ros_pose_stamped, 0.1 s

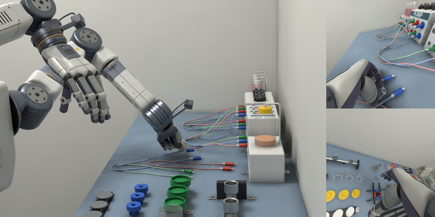R 445 77 345, 0 0 -100, 100 0 0, 96, tips 15 -12 123, 21 106 124, 4 106 125, -13 107 122, -28 104 102. L 198 727 14, 28 31 -91, 74 -67 0, 0, tips 18 -36 105, 19 -53 107, 6 -43 67, -10 -41 60, -22 -41 54. Base. Camera 1240 -638 614, -61 75 -25, 78 62 -5
right_pose: {position: {x: 0.4450, y: 0.0772, z: 0.3446}, orientation: {x: -0.707, y: -0.707, z: 0.001, w: 0.000}}
right_gripper: {position: 0.0960}
right_thumb: {thumb_x: 0.0150, thumb_y: -0.0120, thumb_z: 0.1231}
right_index: {index_x: 0.0211, index_y: 0.1056, index_z: 0.1242}
right_middle: {middle_x: 0.0039, middle_y: 0.1063, middle_z: 0.1253}
right_ring: {ring_x: -0.0125, ring_y: 0.1067, ring_z: 0.1216}
right_little: {little_x: -0.0281, little_y: 0.1044, little_z: 0.1022}
left_pose: {position: {x: 0.1981, y: 0.7267, z: 0.0138}, orientation: {x: -0.892, y: -0.397, z: -0.198, w: 0.087}}
left_gripper: {position: 0.0000}
left_thumb: {thumb_x: 0.0177, thumb_y: -0.0364, thumb_z: 0.1055}
left_index: {index_x: 0.0191, index_y: -0.0526, index_z: 0.1073}
left_middle: {middle_x: 0.0064, middle_y: -0.0434, middle_z: 0.0671}
left_ring: {ring_x: -0.0097, ring_y: -0.0413, ring_z: 0.0601}
left_little: {little_x: -0.0215, little_y: -0.0406, little_z: 0.0544}
base: {forward: 0.0000, left: 0.0000, turn_left: 0.000}

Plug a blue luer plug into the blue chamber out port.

right_pose: {position: {x: 0.4446, y: 0.0767, z: 0.3448}, orientation: {x: -0.707, y: -0.707, z: 0.000, w: 0.000}}
left_pose: {position: {x: 0.1938, y: 0.7351, z: 0.0498}, orientation: {x: -0.894, y: -0.393, z: -0.199, w: 0.086}}
left_thumb: {thumb_x: 0.0178, thumb_y: -0.0386, thumb_z: 0.1044}
left_index: {index_x: 0.0193, index_y: -0.0507, index_z: 0.1062}
left_middle: {middle_x: 0.0063, middle_y: -0.0434, middle_z: 0.0669}
left_ring: {ring_x: -0.0097, ring_y: -0.0413, ring_z: 0.0592}
left_little: {little_x: -0.0213, little_y: -0.0406, little_z: 0.0543}
base: {forward: 0.0000, left: 0.0001, turn_left: 0.000}
